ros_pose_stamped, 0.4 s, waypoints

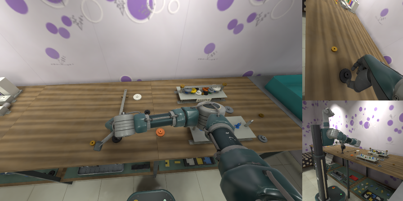R 401 154 45, 0 0 -100, 72 69 -1, 18, tips 15 24 124, 15 71 125, 6 43 74, -10 40 66, -21 39 60. Base. Camera 132 -7 592, 67 -5 -74, -7 -100 0
pose: {position: {x: 0.4007, y: 0.1540, z: 0.0450}, orientation: {x: -0.392, y: -0.920, z: 0.002, w: 0.001}}
gripper: {position: 0.0182}
thumb: {thumb_x: 0.0146, thumb_y: 0.0238, thumb_z: 0.1241}
index: {index_x: 0.0150, index_y: 0.0709, index_z: 0.1250}
middle: {middle_x: 0.0062, middle_y: 0.0432, middle_z: 0.0742}
ring: {ring_x: -0.0101, ring_y: 0.0400, ring_z: 0.0661}
little: {little_x: -0.0215, little_y: 0.0392, little_z: 0.0599}
base: {forward: 0.0000, left: 0.0000, turn_left: 0.000}

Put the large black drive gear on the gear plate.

pose: {position: {x: 0.4012, y: 0.1584, z: 0.0435}, orientation: {x: -0.389, y: -0.921, z: 0.000, w: 0.001}}
thumb: {thumb_x: 0.0149, thumb_y: 0.0245, thumb_z: 0.1241}
index: {index_x: 0.0148, index_y: 0.0700, index_z: 0.1249}
middle: {middle_x: 0.0061, middle_y: 0.0432, middle_z: 0.0740}
ring: {ring_x: -0.0102, ring_y: 0.0400, ring_z: 0.0654}
little: {little_x: -0.0212, little_y: 0.0392, little_z: 0.0600}
base: {forward: 0.0000, left: -0.0002, turn_left: 0.000}
